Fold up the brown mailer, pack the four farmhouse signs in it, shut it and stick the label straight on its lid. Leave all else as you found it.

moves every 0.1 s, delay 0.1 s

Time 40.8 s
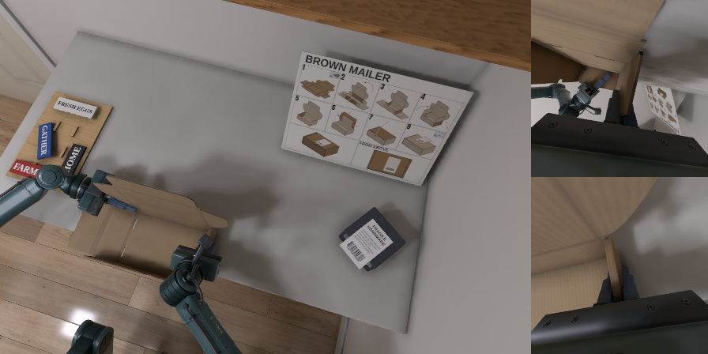C569 R467744295515582555596500474012e503702203 L421733318591532473529501596002e315718283

hold
R502506500
R502502500
R502501500501501500500
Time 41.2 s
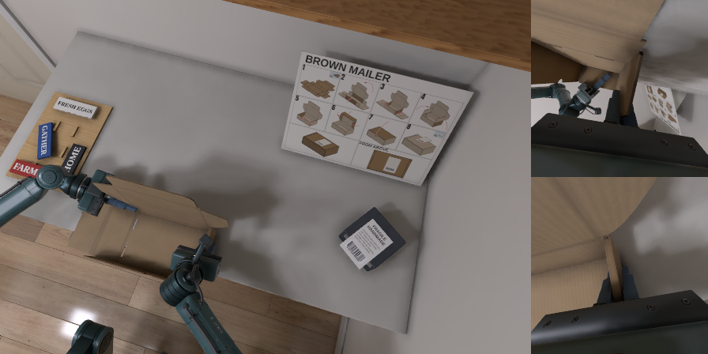C569 R467744295515582555596500473012e503702203 L421733318591532473529501596002e315718283

hold
hold
R501502500501501500496 L500501501500501500517
R501503500
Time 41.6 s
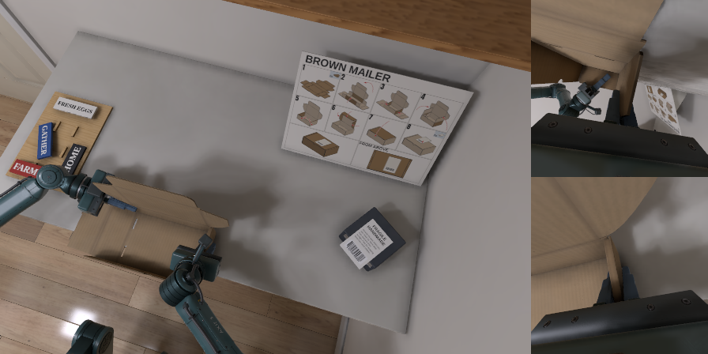C569 R468743295515582555596500473012e503702203 L421733318591532472529501596002e315718283

L500500500
hold
hold
R501503500500500500497
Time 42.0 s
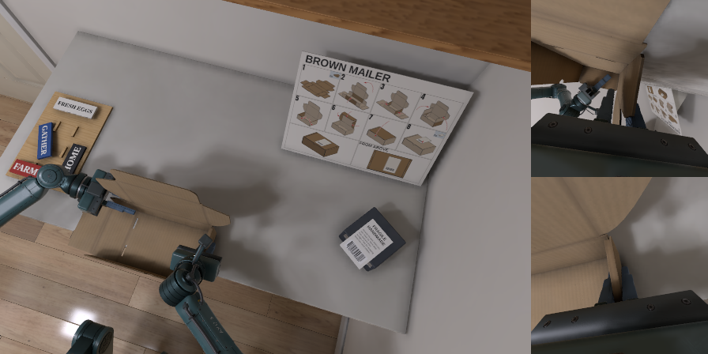C569 R468743295516582555596500473009e503702203 L421733318590532472530501596019e315718283

L492500504499499501500
L476500510496497502500
L462500514495497502500
L456501514
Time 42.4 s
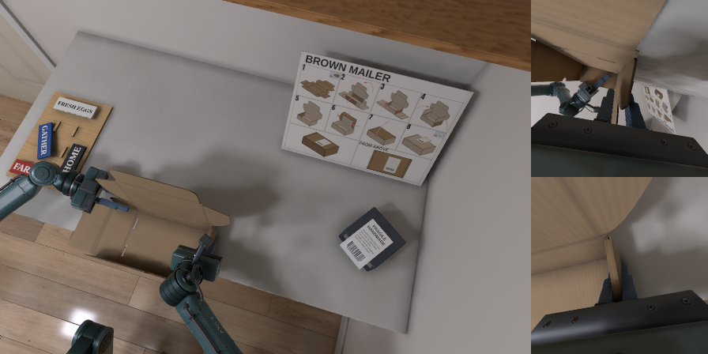C569 R468743295516582555596500473009e503702203 L414733321591533473527505596019e312717283

L459501513502501500500
L466501512509505500500
L477501512518508500500
L489500512525511500500
